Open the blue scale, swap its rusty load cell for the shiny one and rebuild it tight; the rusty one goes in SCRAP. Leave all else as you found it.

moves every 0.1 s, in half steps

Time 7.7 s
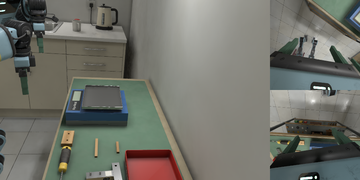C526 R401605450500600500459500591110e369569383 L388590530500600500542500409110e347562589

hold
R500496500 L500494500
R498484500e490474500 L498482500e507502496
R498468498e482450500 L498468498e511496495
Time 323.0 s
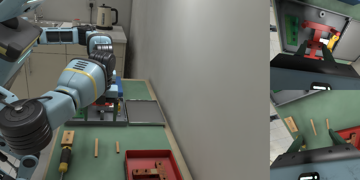C526 R479617423500600500600500508090e446579354 L473627481500600501599500512050e442572551

R500500500 L500524500
hold
L500498500
hold
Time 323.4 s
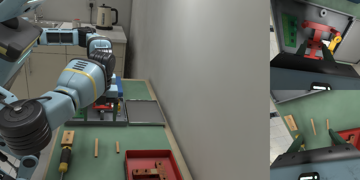C526 R478617422500600500599500514090e445579354 L473631481500600500599500513050e442574551

hold
L502502500
L502504500
L502508500
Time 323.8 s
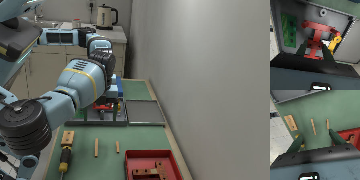C526 R478617422500600500599500514090e445579354 L473632481500600500599500513050e442574551

L500508500
L500510500
L500510500
L500510500
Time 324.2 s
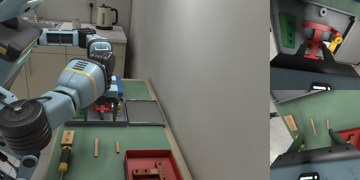C526 R478617422500600500599500514090e445579354 L473634481500600500599500512050e442576551

L500508500
L500508500
L500508500
L500510500
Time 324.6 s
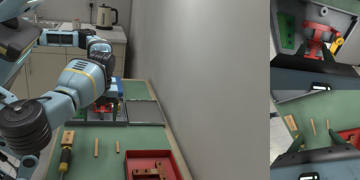C526 R478617422500600500599500514090e445579354 L473636481500600500599500512050e442577551

L500510500
L500508500
L500510500
hold
L500500500500500500500
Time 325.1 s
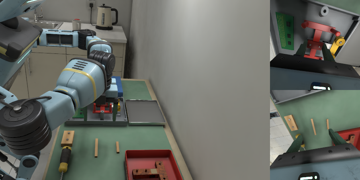C526 R478617422500600500599500514090e445579354 L473637481500600500599500512050e442577551

hold
hold
hold
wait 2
L500500500500500500512
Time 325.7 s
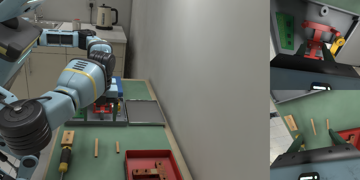C526 R478617422500600500599500514090e445579354 L473637481500600500599500512050e442577551

hold
hold
hold
L500498500
L500480500
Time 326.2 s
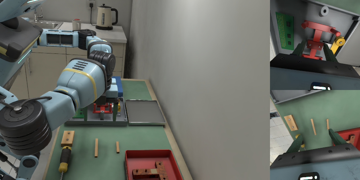C526 R478617422500600500599500514090e445579354 L473637481500600500599500512062e442577551

L498456502
L498434506
R500500502 L495426512500500500509
R495504524 L490444538
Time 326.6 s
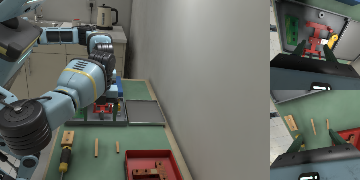C526 R478617422500600500599500514090e445579354 L473624482500600500599500512064e441571553

R490508548 L483472563500500500516
R485510563 L476494585
R485510563 L474504595500500500510
R485510561 L471506599
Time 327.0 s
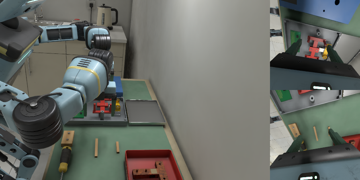C526 R476619434500600500599500514090e451580362 L468621499500600500599500512090e435570569

R487510559 L474506593e450500578
R487510561 L483504561
R487510559 L493502522
R492508538
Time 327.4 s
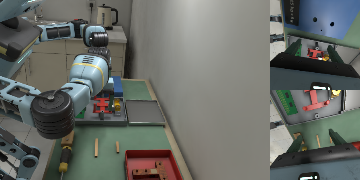C526 R473621446500600500599500514090e456581373 L464622512500600500599500512090e427570580

hold
hold
hold
hold
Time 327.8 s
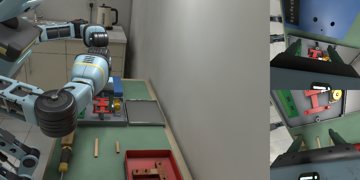C526 R472622449500600500599500514090e456581374 L464622512500600500599500512090e427570580

R500500500 B500502500
B500506500
B500511500
B500516500
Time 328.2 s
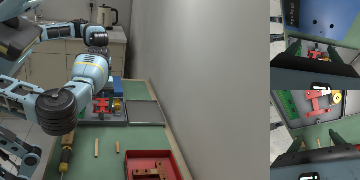C526 R472622452500600501599500514090e456581376 L464622515500600500599500512090e427570582

B500521500
B501525500
B501528500
B500531500
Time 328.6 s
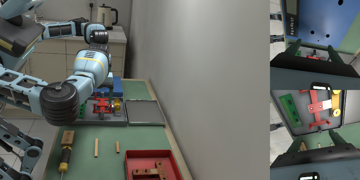C526 R471622461500600501599500514090e455581387 L463622524500600500599500512090e426570592

B500533501
B500535501
B501537500
B501537500
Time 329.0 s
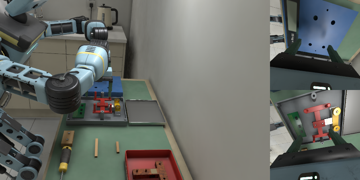C526 R469621476500600500599500514090e453581402 L461622539500600500599500513090e424570607

B501538500
B500537500
B500536500
B500534500
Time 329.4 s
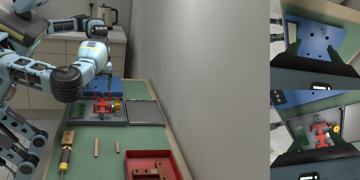C526 R466621494500600500599500514090e451581418 L458622557500600500599500513090e422570623

B501532500
B501528500
B500525501
B500521501
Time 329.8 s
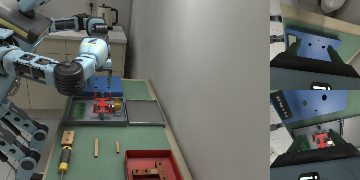C526 R465622506500600500599500514090e450581430 L457622569500600500599500513090e420570636

B500517500
R500500500 B500513500
B500508500
hold
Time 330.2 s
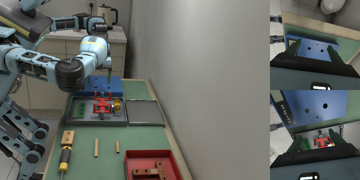C526 R464621511500600500599500514090e449581436 L456622574500600500599500513090e419570642

hold
hold
R500532504 L500532502
R500562508 L500562504
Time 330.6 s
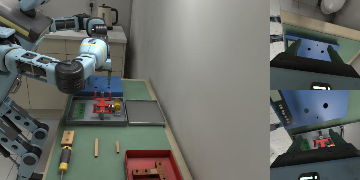C526 R464626511500600500599500514090e449582436 L456626574500600500599500513090e419572642

R500576508500502500500 L498576504
R500570506500502500500 L500570502
R500562504 L500560502
R500550502 L500548500
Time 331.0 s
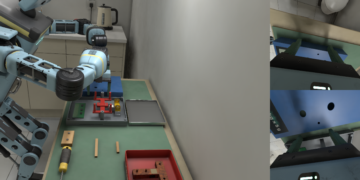C526 R464640513500600500599500513090e448590437 L456640575500600500599500513090e419579642

R500532506 L500532496
R500518508 L500518492
L500506494
hold
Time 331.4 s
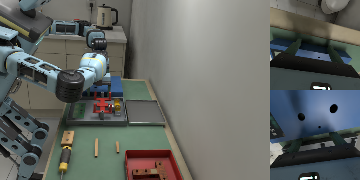C526 R464644514500600500599500513090e448593438 L456644574500600500599500513090e419582641

hold
R500500504 L500500496
R498500508 L502500490
R497500512 L503500488
R497500514 L503500484
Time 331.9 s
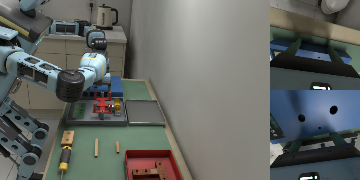C526 R464644514500600499599500513090e448593439 L456644574500600501599500513090e420582641

hold
R497500516 L503500482498500500500
R497498514 L503498482
R497494514 L503494484
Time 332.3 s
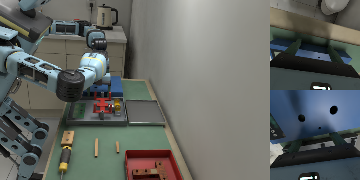C526 R464644514500600499599500513090e448593439 L456644574500600502599500513090e420582640

R497486514 L503486484
R495476516 L501476484
R495462516 L499462484
R495446516 L501446484
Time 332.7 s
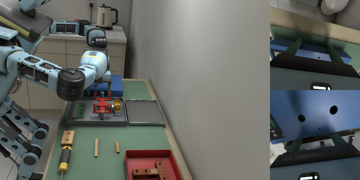C526 R464640514500600499599500513090e449591439 L456640573499600502599500513090e420580640

R495434516 L501434484
R495432516 L501430484
R495432516 L499430486
R495430514 L501430486
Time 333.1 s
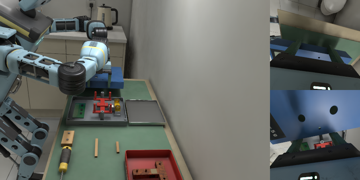C526 R464627514500600499599500513090e450585440 L456626573500600502599500513090e420574641

R495444514 L501446486
R497472514 L501472486
hold
R497496514
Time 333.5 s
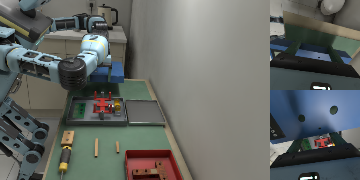C526 R464620514500600499599500513090e450581440 L456620573499600501599500513090e420571640

hold
hold
hold
B500496500
B500491500
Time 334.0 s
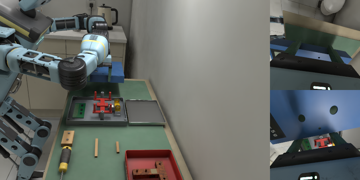C526 R464620513500600499599500513090e450581440 L456620573499600501599500513090e420571640

B499486500
L501496482 B499482500
B499477500
B499474500
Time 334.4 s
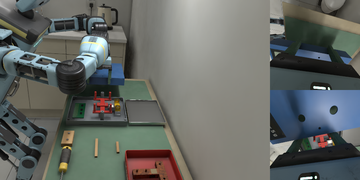C526 R465620505500600499599500513090e451581432 L457620564499600501599500513090e421571632

B499471500
B499468500
B499465500
B499464500
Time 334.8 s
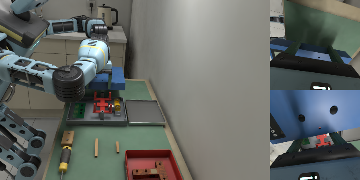C526 R467620490500600499599500513090e453581419 L459620550499600501599500513090e423571619

B498463501
B498463501
B499463500
B499463500
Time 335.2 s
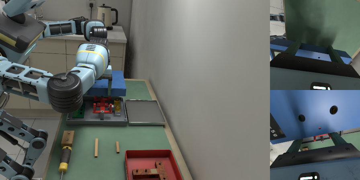C526 R468620475500600499599500513090e454581403 L460620534500600501599500513090e424571603

B499464500
B498467500
B498470500
B499472500
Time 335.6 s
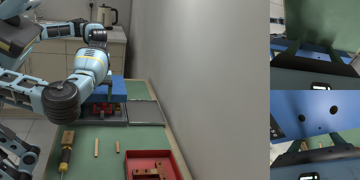C526 R470620462500600499599500513090e456581388 L461620521499600502599500513090e425571588

B500476500
B500480500
B499484500
B499488500
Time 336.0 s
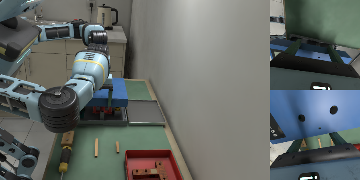C526 R471620452500600499599500513090e457581379 L463620512499600502599500513090e426571579

B499493500
hold
hold
hold
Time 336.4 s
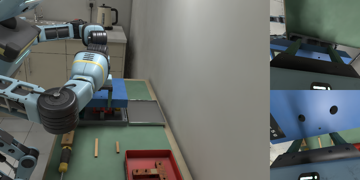C526 R471620451500600499599500513090e457581377 L462620511499600502599500513090e426571577

hold
hold
hold
hold
R497500514 L503500486
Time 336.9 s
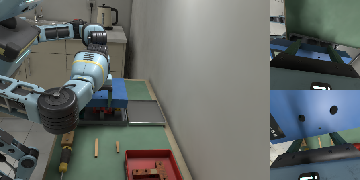C526 R471620451500600499599500513090e457581377 L462620511499600502599500513090e426571578

R501516514 L505514484
R503530512 L509530482
R505534512 L509534482
R503532512 L507532482
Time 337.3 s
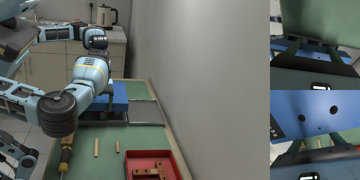C526 R472624451500600499599500513090e456584377 L464624510499600502599500513090e427574577

R499530514 L503528484
R497522516 L503522484
R495512516 L501512484
L501502484
